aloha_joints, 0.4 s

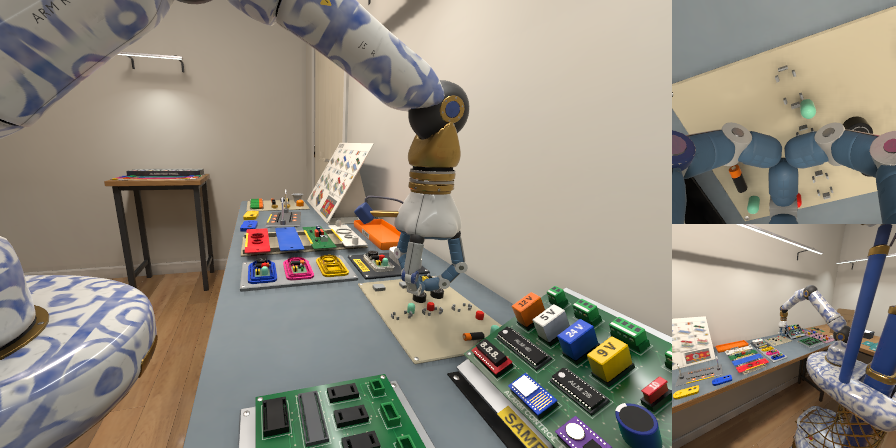R joints -10 43 -12 81 10 57 -46, 604 27 55, 0 0 -100, 74 67 0, 4, tips 0 -10 133, 8 5 133, -8 5 132. Torso joints 519. Base. Camera 378 -347 265, 23 94 -26, 97 -24 2
[-0.181, 0.749, -0.206, 1.414, 0.168, 0.992, -0.796, 0.03, 0.000, -0.010, 0.133, 0.008, 0.005, 0.133, -0.008, 0.005, 0.132, 0.519, 0.000, 0.000, 0.000]

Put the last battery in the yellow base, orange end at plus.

[-0.089, 0.898, -0.243, 1.162, 0.213, 1.095, -0.689, 0.03, 0.000, -0.010, 0.133, 0.008, 0.005, 0.133, -0.009, 0.005, 0.132, 0.519, 0.000, 0.000, 0.000]
